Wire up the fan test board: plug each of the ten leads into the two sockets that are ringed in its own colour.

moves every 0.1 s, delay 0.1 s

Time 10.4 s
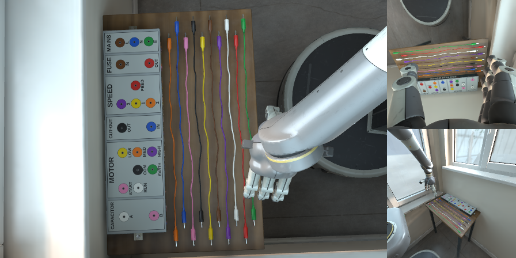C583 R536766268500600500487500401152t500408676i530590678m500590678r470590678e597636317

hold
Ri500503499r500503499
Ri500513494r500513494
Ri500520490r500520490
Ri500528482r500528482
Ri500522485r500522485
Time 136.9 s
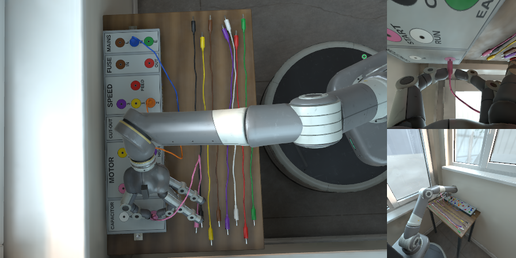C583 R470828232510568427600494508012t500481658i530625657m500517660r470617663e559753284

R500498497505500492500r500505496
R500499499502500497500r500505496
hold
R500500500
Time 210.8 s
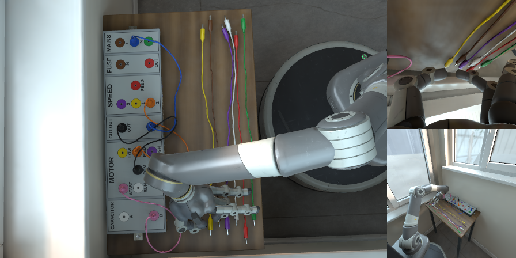C583 R507838227537581455589483542017t500479658i530623659m500519660r470625657e572748272

R501512500
hold
R500503500
Rt500503500i500502498m500496500
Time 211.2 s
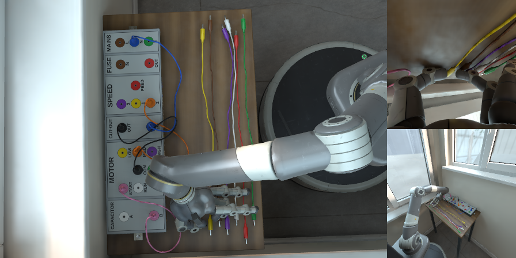C583 R507843227537582456589483542016t500479657i530623659m500519659r470625657e572749271

Rt500504501
R501502501m500496501
Rt500503501m500496501
Rt500503501m500496501
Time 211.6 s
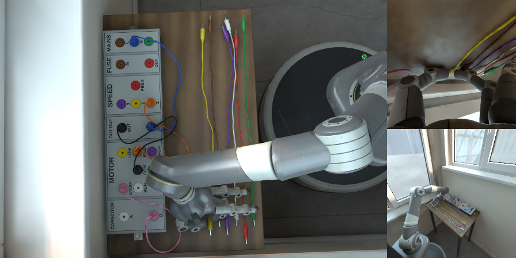C583 R507843227537582456589483542009t500483657i530622660m500515660r470625657e572749271

Rt500500499m500497498
R500501500t500501498i500501499m500496497r500498502
R500496500t500503498i500499500m500494497r500496503
R500489500i500498501r500495504
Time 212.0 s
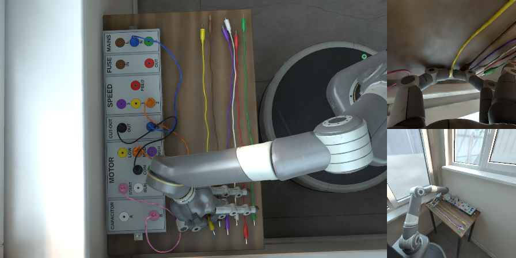C583 R507843227537582456589482542005t500483657i530620661m500512659r470623659e572749271

R500481500t500504499i500498501m500494498r500495504
R500478500t500505498i500498501m500493497r500492506
R500480500t500506497i500498502m500492496r500492506
R500484500i500498501r500492506
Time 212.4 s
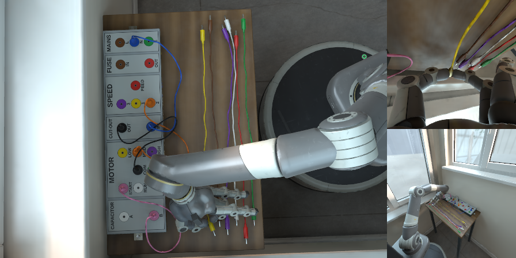C583 R507836227537582456589483542005t500484658i530612668m500512660r470616664e573747272

R500489500i500498501r500492505
R500494500r500492505
Ri500494504r500492505
Ri500493504r500492505
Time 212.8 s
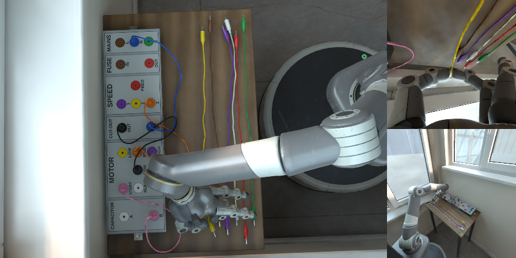C583 R507831227537582456589483542005t500484658i530609669m500512660r470606670e574746273

Rr500493504
hold
R500498500t500507497i500497502m500490495
R497488502501499502500t500509495i500496502m500487493r500498501
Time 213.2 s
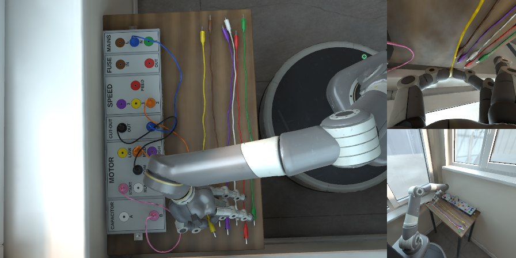C583 R507831227537582456589482542005t500484658i530602673m500512660r470599675e574746273

R492476505504498505500
R488463508507498509500t500509495i500499500
R484456511509497512500i500498500r500499500
R478457516511496514500i500498501r500499500
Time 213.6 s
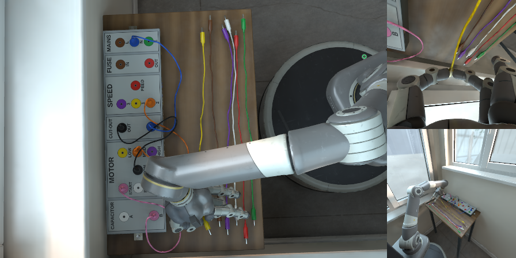C583 R502819230529588463589488543004t500484658i530599675m500512660r470598675e577744275

R471465522514495515500t500511493i500496501m500483490r500499500
R473478532516494516500t500513492i500497501m500480488r500498501
R481490543517494517500i500499500r500499500
R490496551518493517500t500514491i500502499m500479487r500500499
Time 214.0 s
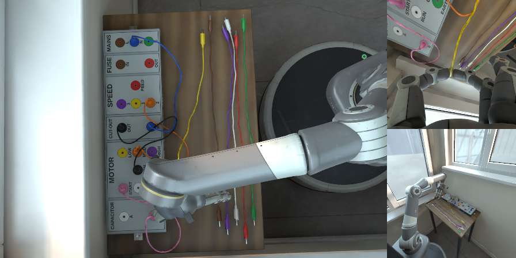C583 R491806242509598485587499549004t500484658i530595676m500512660r470596676e579742275

R497500554519493517500i500503499m500478486r500502499
R501501555520493518500t500515491i500504498r500504498
R502501556521493518500t500516490m500477485
R502502556522494517500r500502499
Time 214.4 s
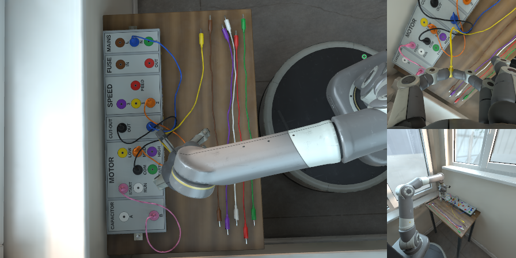C583 R488806270479597516579507560004t500484659i530598674m500512660r470598674e598731283

R500503555523494515500t500517489m500476484
R498502555523494514500
R493503554522495514500t500517488m500475483
R479503545521496513500t500518487i500499501m500474482r500499501
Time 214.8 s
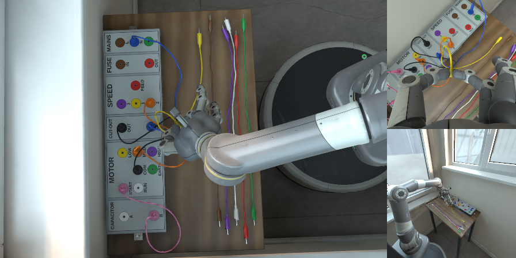C583 R487806292459583539573504568004t500485659i530599674m500512660r470599674e607727290

R464502533520496512500
R453502521519497510500i500498501m500473481r500498501
R450502513517498509500e467524455
R456509506512498507500t500519486i500497501m500472480r500497501e468525463
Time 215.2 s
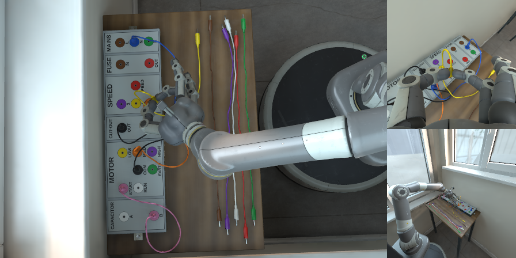C583 R467805306444558559569495572004t500485659i530597675m500512660r470598675e599733276

R467516504508498505500
R482522503
R495528501
R501530501
